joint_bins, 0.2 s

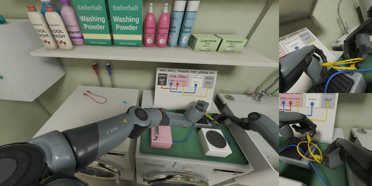R joints 32 54 -33 68 96 -47 0, 651 -329 25, -10 54 -84, 99 10 -5, 0, tips 20 39 123, 24 57 123, 6 44 75, -13 41 67. L joints 72 -6 -100 33 5 -25 112, 692 -240 63, 34 -30 -89, -87 27 -42, 0, tips 16 -34 105, 25 -57 110, 6 -45 63, -14 -43 56. Torso joints 715. Base. Camera 126 29 628, 71 23 -66, 31 -95 0

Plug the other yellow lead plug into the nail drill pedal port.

125 131 127 136 126 131 134 53 126 112 129 130 141 130 128 128 128 128 128 128 142 150 122 170 142 111 129 0 128 128 128 128 128 128 128 128 128 128 128 128 128 128 128 128
